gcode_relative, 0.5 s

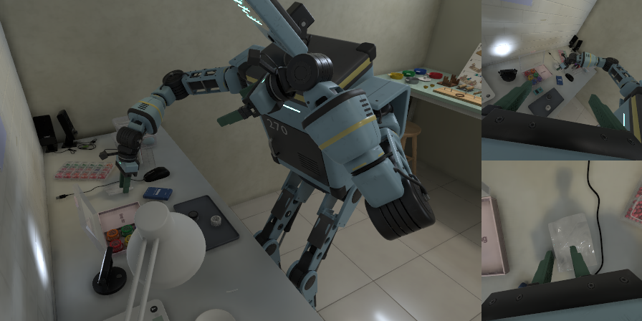R 542 -436 16, 26 -2 -97, -5 -100 1, 32. L 400 93 480, 26 -81 -52, -86 -44 25, 110. Base. Camera 845 686 763, -53 -68 -50, -79 61 1

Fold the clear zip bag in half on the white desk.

T1 G91 G1 X0.1 Y-0.2 Z-0.5 A-0.2 B-0.1 C0.0 S20.3
